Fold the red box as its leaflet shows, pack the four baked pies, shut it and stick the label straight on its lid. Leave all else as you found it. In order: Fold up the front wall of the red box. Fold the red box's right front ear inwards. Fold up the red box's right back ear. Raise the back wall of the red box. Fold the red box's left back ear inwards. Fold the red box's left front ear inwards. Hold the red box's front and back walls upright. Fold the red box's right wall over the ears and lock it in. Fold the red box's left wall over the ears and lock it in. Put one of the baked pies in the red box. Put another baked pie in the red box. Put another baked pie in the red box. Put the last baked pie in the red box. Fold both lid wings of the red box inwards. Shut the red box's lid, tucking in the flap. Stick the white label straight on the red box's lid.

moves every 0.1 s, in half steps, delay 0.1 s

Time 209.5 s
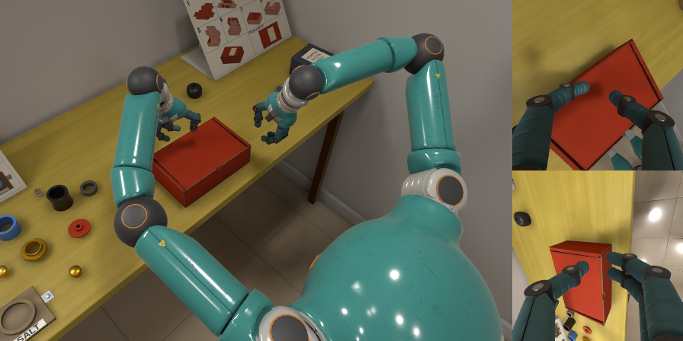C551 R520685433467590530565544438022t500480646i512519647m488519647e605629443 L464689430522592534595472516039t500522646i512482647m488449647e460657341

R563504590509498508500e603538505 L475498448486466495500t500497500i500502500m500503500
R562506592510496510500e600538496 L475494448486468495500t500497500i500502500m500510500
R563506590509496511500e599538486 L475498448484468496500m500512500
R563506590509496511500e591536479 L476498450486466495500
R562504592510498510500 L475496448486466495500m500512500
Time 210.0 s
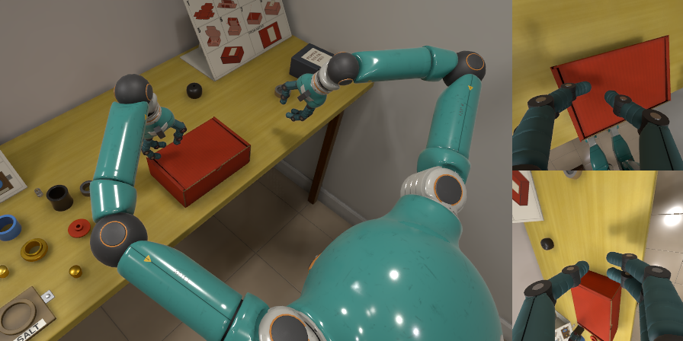C551 R537686458458583536562556444022t500480646i512519647m488519647e634639443 L457688416516595527583472548028t500518645i512484647m488461647e453654330

R563504590510498510500 L473494450486468495500m500512500
R563504590509496511500 L476496452487470496500m500512500
R563504590509496511500 L487498471491480497500m500513500
R563504590510498510500 L496500490t500499500i500501500m500506500
R562506592510498510500 Lt500493497i500506498m500503498
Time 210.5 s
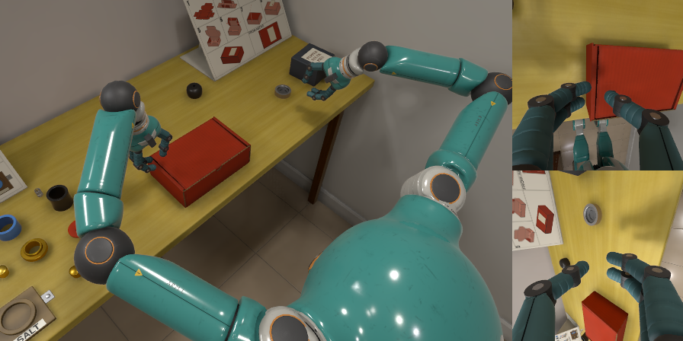C551 R554686483448575541557566451022t500480646i512519647m488519647e654647435 L452687405513597521567476570019t500517645i512484647m488477647e450652322

R562506592512496511500 Lt500499500i500501500m500504500
R563504590512496511500 Lt500498499i500502499m500504499
R563504590509498511500 Lt500495499i500504499m500507499
R563504590509498511500 Lt500503501i500498501m500503500
R562504592510496510500 Li500497501
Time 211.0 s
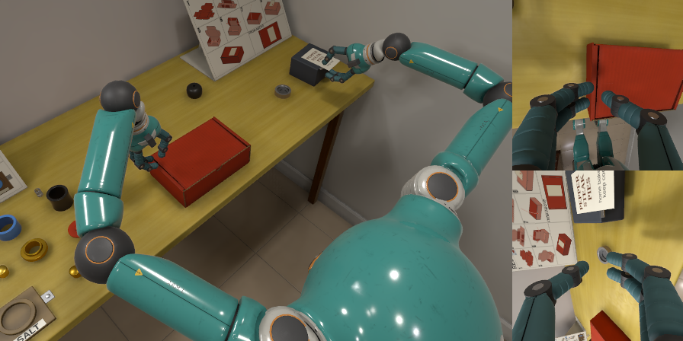C551 R569688506441567545552575458022t500480646i512519647m488519647e661650430 L452687405513597521568476570011t500513644i512487646m488483646e450652322

R562506592510496510500
R557506585510498510500
R538502553507498507500
hold
R500500500
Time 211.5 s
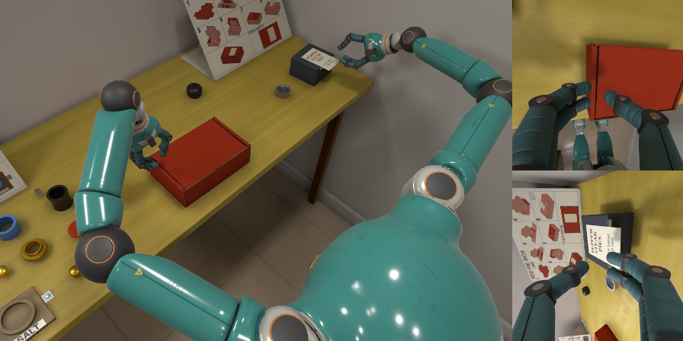C551 R584688528434557548546582466022t500480646i512519647m488519647e658650433 L452687405513597521568476570015t500517645i512484647m488484646e450652322

hold
R500506500
R504530501501502499500
R507554504
R506560506
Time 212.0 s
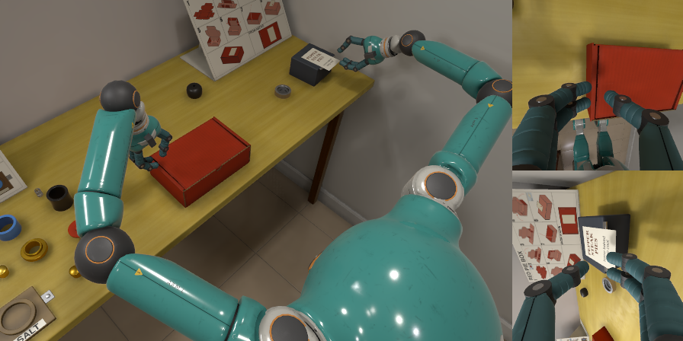C551 R584693528434557549546582466022t500480646i512519647m488519647e658650433 L452687405513597521568476570015t500517645i512484647m488484646e450652322

R499554504
R489534509
R482516513
R478504515
R479500516
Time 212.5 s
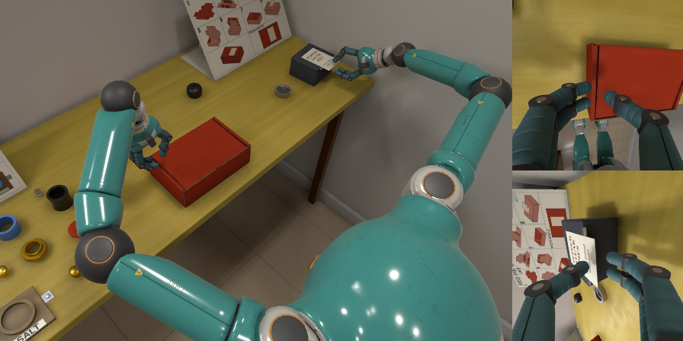C551 R582703530434557549546582466022t500480646i512519647m488519647e654651436 L452687405513597521568476570015t500517645i512484647m488484646e450652322

R486500509
hold
R500500500
Rt500505500i500496500m500496500
Ri500495500m500495500
Rt500506500m500495500
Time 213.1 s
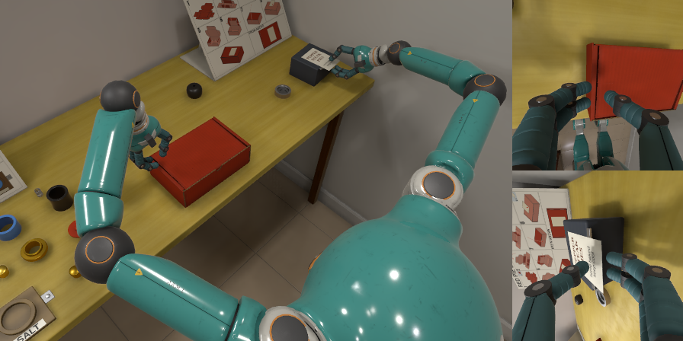C551 R580703532434557549546582466021t500481646i512519646m488519647e651651438 L452687405513597521568476570015t500517645i512484647m488484646e450652322

Rt500506500i500495500m500495500
Rt500505500i500495500m500495500
Rt500506500i500495500m500495500
Rt500506500i500495500m500495500
Rt500505500i500495500m500495500
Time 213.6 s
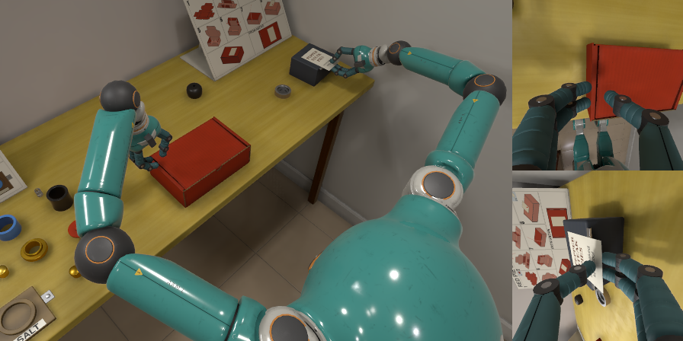C551 R580703532434557549546582466005t500490646i512511647m488511647e651651438 L452687405513597521568476570015t500517645i512484647m488484646e450652322

Rt500501500i500495500m500494500
Rt500504498i500498499m500497499
Rt500509495i500495497m500495497
Rt500514493i500493496m500492496
Rt500514493i500491496m500491495
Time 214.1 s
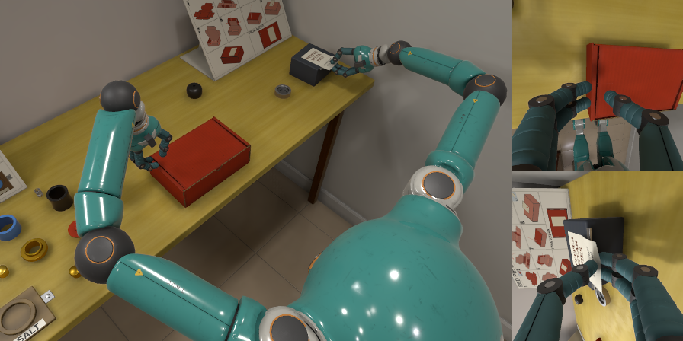C551 R580703532434557549546582466000t500492646i512508647m488509647e652651438 L452687405513597521568476570015t500517645i512484647m488484646e450652322

Rm500491496
hold
R504498496
R511488491
R519476485
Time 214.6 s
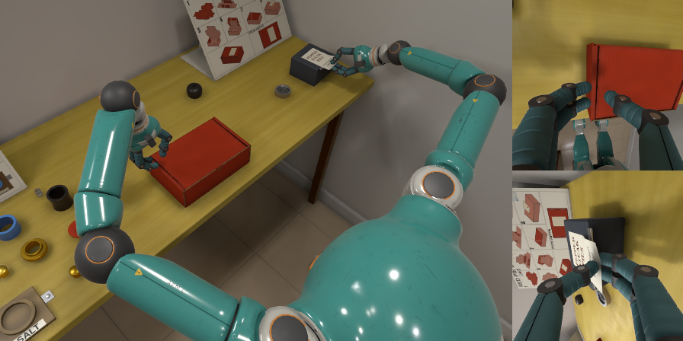C551 R580702532434557549546582466000t500493645i512507646m488507646e652651438 L451687405513597521568476570015t500517645i512484647m488484646e450652322

R525464482
R519444485
R511424488
R494418478499500501500
R469432457
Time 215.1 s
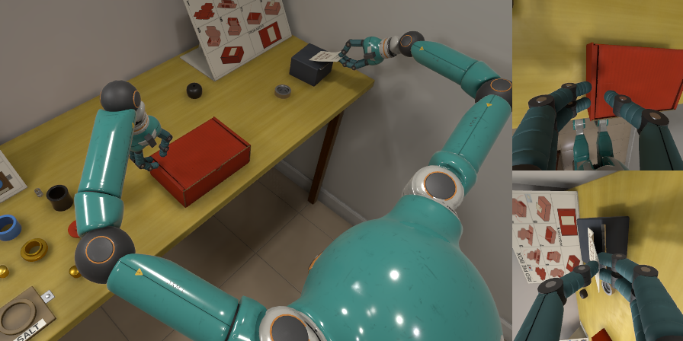C551 R585690528434557549546582466000t500494645i512507646m488507646e658650433 L452687405513597521568476570015t500517645i512484647m488484646e450652322

R448458439500502500500
R433482428
R429498424500504500500e508504494
R426502424
R425500423499502501500
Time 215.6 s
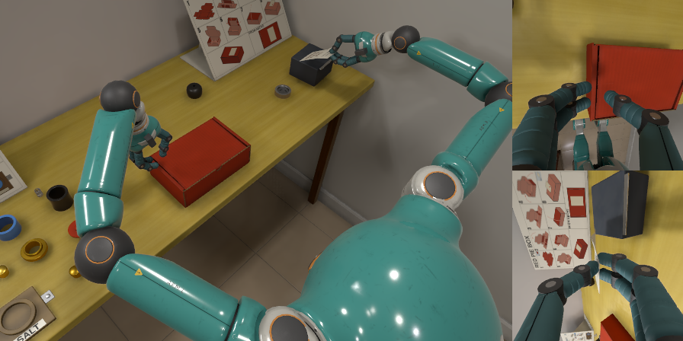C551 R571680512436557550546582465000t500494645i512507646m488507646e662650430 L452687405513597521568476570015t500517645i512484647m488484646e450652322

R427502423497502500500
R426500424500504500500
R426502424
R426502424497502500500
R426500424497502500500
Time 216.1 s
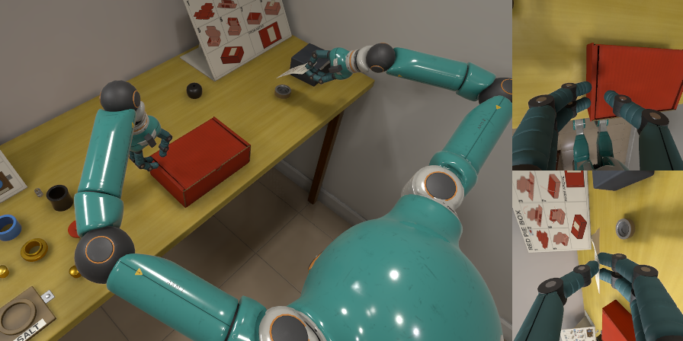C551 R550680491437557552544582464000t500494645i512507646m488507646e657648433 L452687405513597521568476570015t500517645i512484647m488484646e450652322

R426500424
R427502423500504500500
R427502423e426482534
R426500424499502501500e416478530
R426498424499502501500e407480528
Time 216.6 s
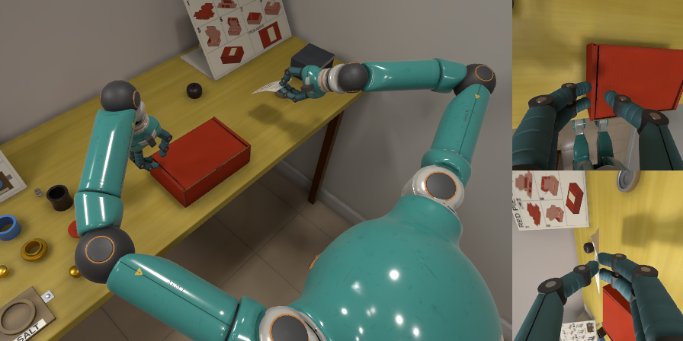C551 R530680470438557554544582463000t500494645i512507646m488507646e641645442 L452687405513597521568476570015t500517645i512484647m488484646e450652322

R427502423500504500500e397480524
R427502423500504500500
R427502423
R426500424500502500500
R426500424500504500500e380482490
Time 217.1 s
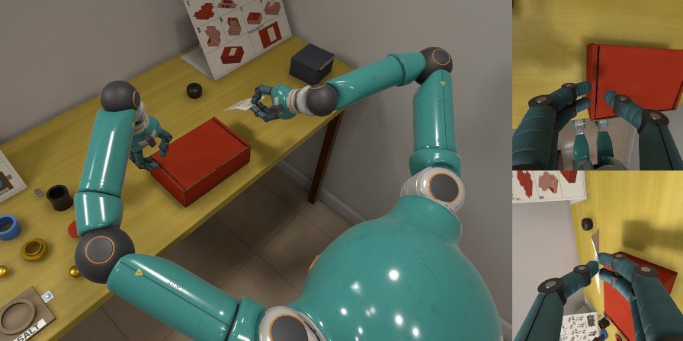C551 R510680448439557555542582461000t500494645i512507646m488507646e613640448 L452687405513597521568476570015t500517645i512484647m488484646e450652322

R427500423e381480477
R426500421500502500500e385484470
R427502423500502500500e386490460
R429500424500502500500e396488453
R445500442500502500500t500511495i500491496
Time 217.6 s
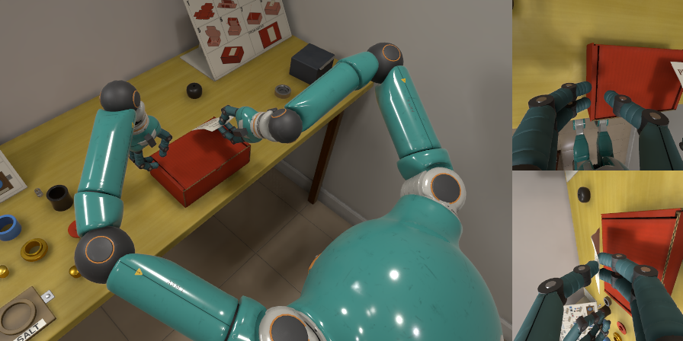C551 R490680427441557557541582460000t500494645i512507646m488507646e581636442 L452687405513597521568476570015t500517645i512484647m488484646e450652322

R472500471
hold
hold
hold
R499518501
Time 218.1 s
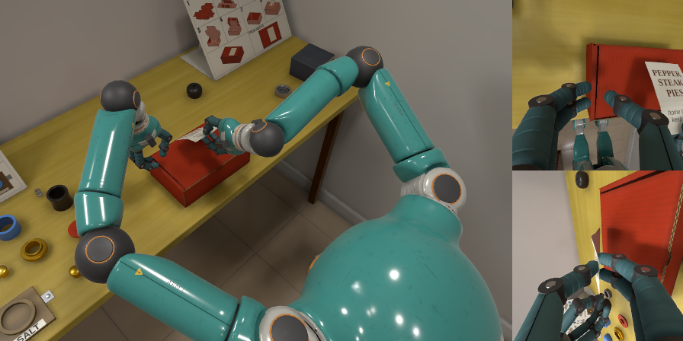C551 R483680419442557558540582460000t500494645i512507646m488507646e571635436 L452687405513597521568476570016t500517645i512484647m488484646e450652322

R497534503
R499538501
R501534499
R506532494 L500500500
R507530493
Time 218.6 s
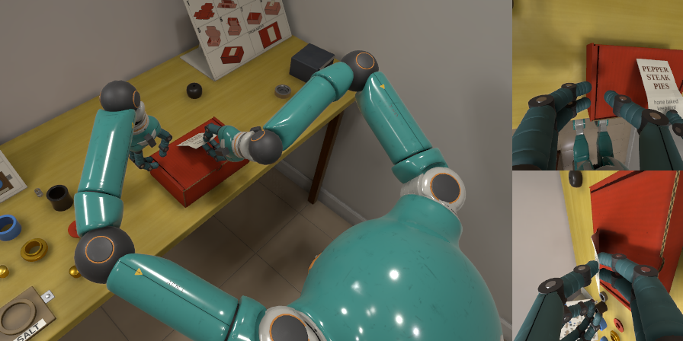C551 R483688420442557558541582460000t500494645i512507646m488507646e569639437 L452687405513597521568476570016t500517645i512484647m488484646e450652322

R507528493
R506524494
R503514497
hold
hold
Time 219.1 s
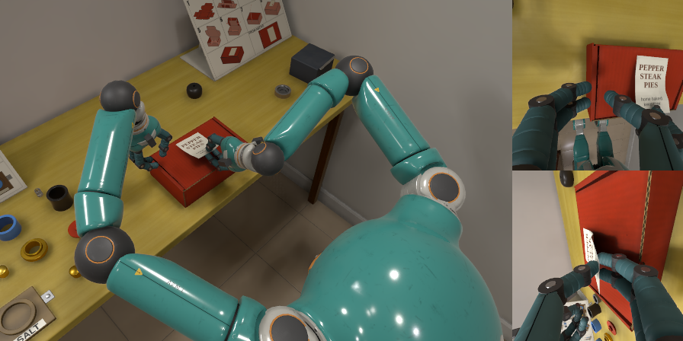C551 R484694418442557558540582460000t500494645i512507646m488507646e568643438 L452687405513597521568476570016t500517645i512484647m488484646e450652322

R504502498499496499500i500491495m500494497 L528506529510500490500
R508506497499492499500e514492505 L554514560522500480500
R507510498499494499500e509496503 L565518571526500475500
R500512500499498499500 L564514569525500474500
R497516500497498497500 L562516568526502472500
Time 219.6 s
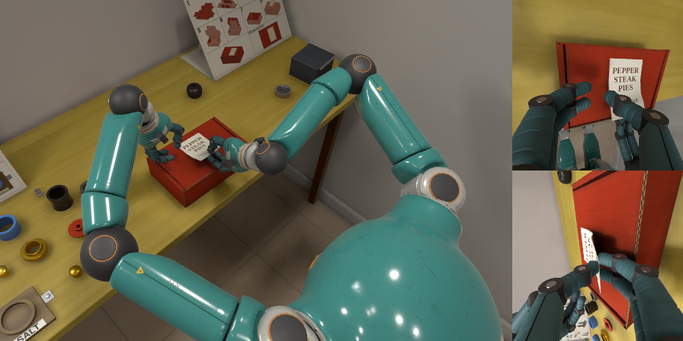C551 R485695417440558555543582461000t500495645i512507645m488507646e570642439 L461689416524591533564459566016t500517645i512484647m488484646e450657325

R500514500497500497500 L558520564526500475500
R501508501 L539526543517500485500
R500502500499500499500 L517528519508500494500
L507530507
L503530503
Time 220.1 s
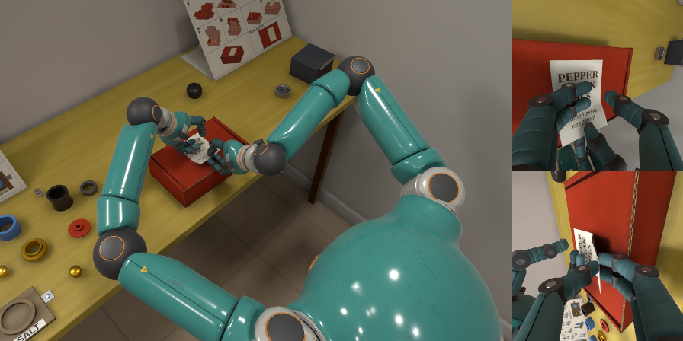C551 R485698417441560554544580459000t500495645i512507645m488508646e569643439 L474695429539579547555439556016t500517645i512484647m488484646e451667329

L501520501
hold
Li500497501m500496502
hold
Rt500508496i500493497m500494498 Li500496501m500495502
R500498500t500503499i500498499m500498499 Lm500494502
R499496501501502501500t500499500i500501500m500501500 Li500495501m500493502
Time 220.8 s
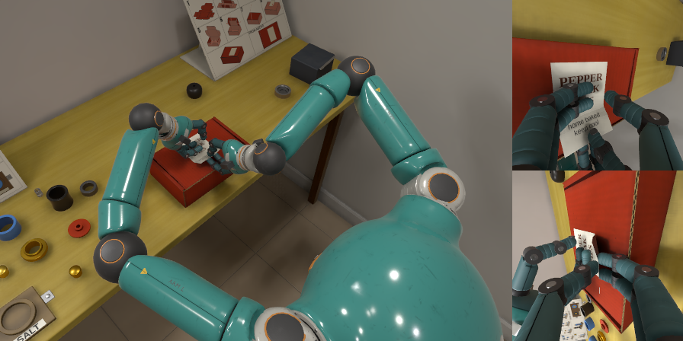C551 R485698418441561554544580459000t500494645i512507645m488507646e569644439 L474698430539579548555438556013t500517645i512487646m488487645e451669329

R497494503t500498500i500502500m500503500 Li500495502m500493503
R496492504t500497500i500503500m500504500 Li500494502m500492503
R496492504500502500500t500496500i500504500m500505500
R497492503t500486500i500513500m500514500 Li500494502m500492503
R497494503t500481500i500521500m500522500 Li500494502m500491503
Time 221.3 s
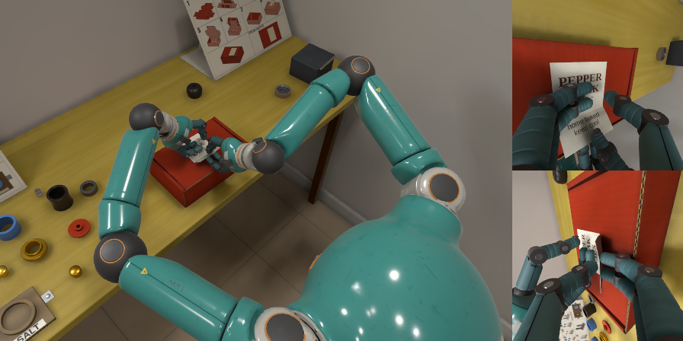C551 R484697418442560555544580459003t500491645i512512646m488511646e569643439 L474698430539579548555438556014t500517645i512486646m488487646e451669329

R497494503500502500500i500522499m500522499 Li500493502
R497496503i500519499m500518499 Lm500490503
R499500501499502499500i500515499m500513499
R499500501m500510500 Li500493502m500490503
R500500500i500509500m500507500 Lm500489503
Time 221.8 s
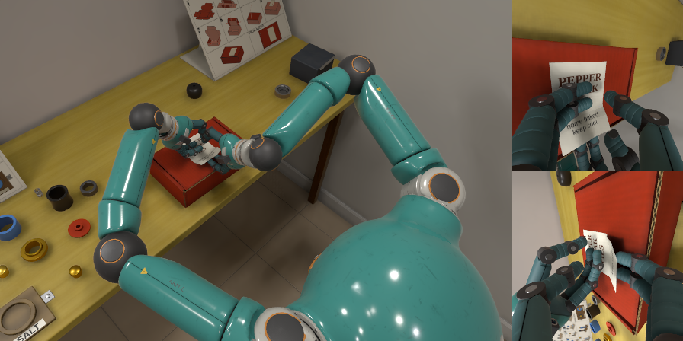C551 R483694419443560556542580458042t500473645i512531645m488532645e569642438 L474698430539578548555438556014t500517645i512485646m488486646e451669329

Rm500504501
R501504499i500504501m500501501 Li500493503
Ri500503501m500500501 Li500492503m500489503
Ri500502501m500498501 Lm500488503
Ri500501501m500497501
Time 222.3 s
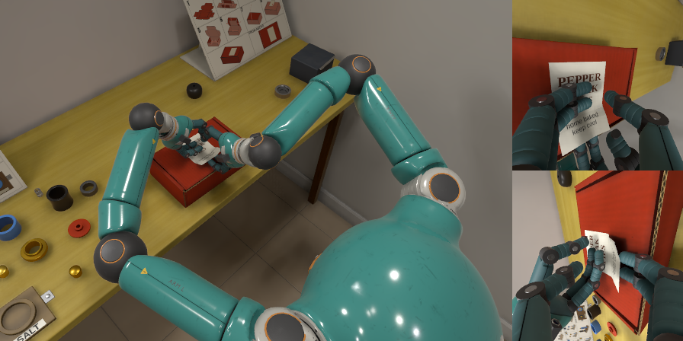C551 R483694420443560556542580458046t500472645i512535646m488536646e569642438 L474698430539578548555438556015t500517645i512485647m488485646e451669329

Ri500500501m500496501
Ri500500501m500495500
Rm500495500 Lm500488503
R500502500500502500500i500501501m500495500
Ri500501501
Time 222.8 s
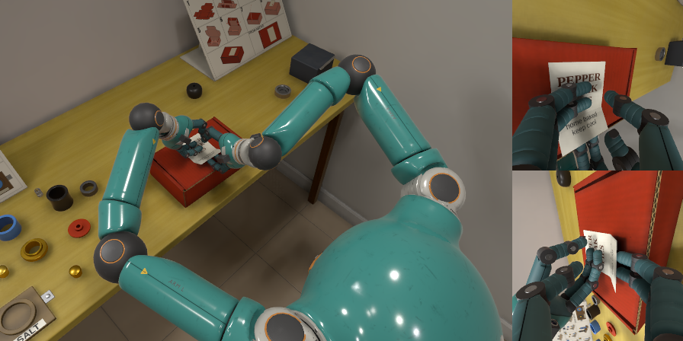C551 R483694419443560556543580458041t500472645i512531647m488530647e569642438 L474697430539578549555438556015t500517645i512484647m488485646e451669329

R503500497i500501500
R510496490i500501500 Lm500488503
R517494483i500501500
R518494481i500499500 Li500492502m500487503
R515496484i500496499
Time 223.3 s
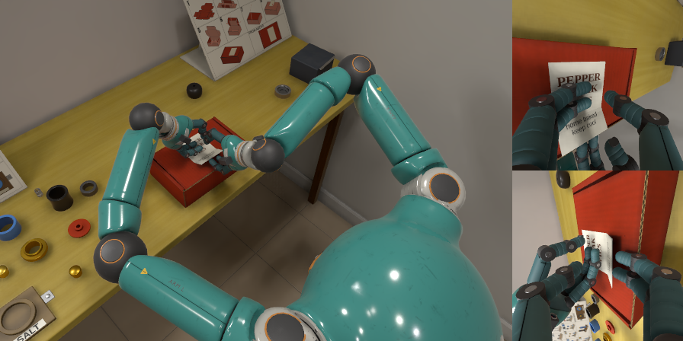C551 R486694417443560556542580457040t500472645i512531647m488527647e569641438 L474697430539578549555438556015t500517645i512484647m488485646e451668329

hold
hold
hold
hold
R531486499487500488500e531476508 Li500493501
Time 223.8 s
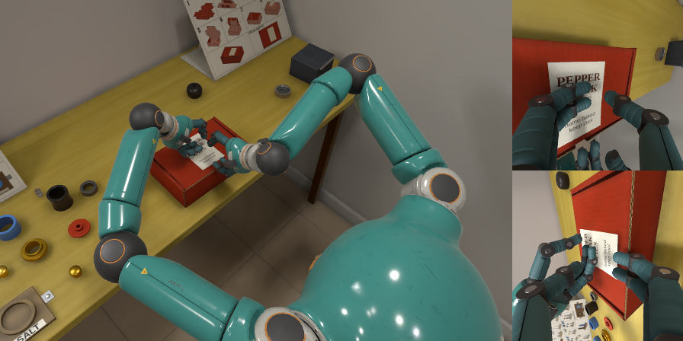C551 R488693415443560556542580457038t500472645i512527646m488527647e569641438 L474697430539578549555438556016t500517645i512484647m488484646e451668329

R564472500475500474500t500495500i500504500m500504499 L499514499
R575466514474498475500t500487500i500512500m500513499 L499506499
R573472531477498478500t500479500i500520500m500521500 L499498499i500494502
R572472544481500482500t500483500 L499490499m500488503
R570472548485500483500 L500486494i500498501
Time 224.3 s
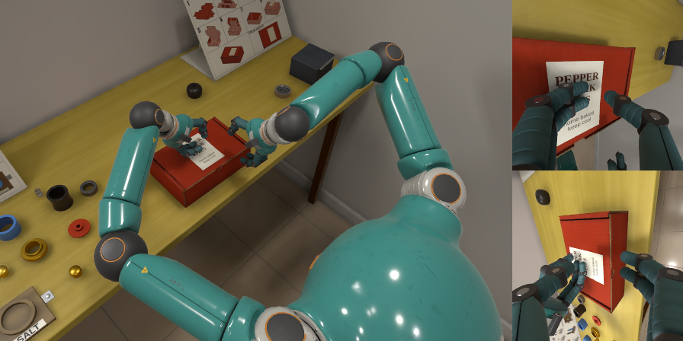C551 R503687418455578544555563445059t500461646i512537647m488537647e584635442 L475697430539578548555438556019t500517645i512480647m488481647e451668329

R569472549485500483500 L515490481i500503499m500494501
R569472552484502485500e582496507 L535494467i500505499m500502500
R569472552484502485500e581496502 L541498459i500505499m500509498
R563472547486500486500 L539500459i500504499m500511497
R539484529 L525510474
